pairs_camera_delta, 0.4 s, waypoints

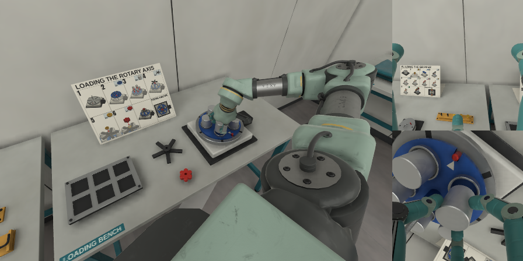R 109 -27 763, -3 40 91, -84 49 -24, 40, tips 0 -30 146, 22 12 146, -26 14 146. L -556 66 -10, -64 -50 58, 67 -73 12, 142, tips 0 82 147, 71 -41 147, -71 -41 147. Base. Head -46 46. Camera 674, 0 -70 -72

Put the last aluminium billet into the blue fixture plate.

R: position x=+4 y=+3 z=+6 rotation rx=+0.4 ry=+0.5 rz=+0.2 grip=-15 thumb thumb_x=-1 thumb_y=+17 thumb_z=-7 index index_x=-11 index_y=-9 index_z=-5 middle middle_x=+18 middle_y=-16 middle_z=-10 | L: position x=-1 y=+0 z=+1 rotation rx=+0.0 ry=+0.0 rz=+0.0 | base forward=+0 left=+0 turn_left=+0.0 | head pan=+0.1 tilt=+0.0
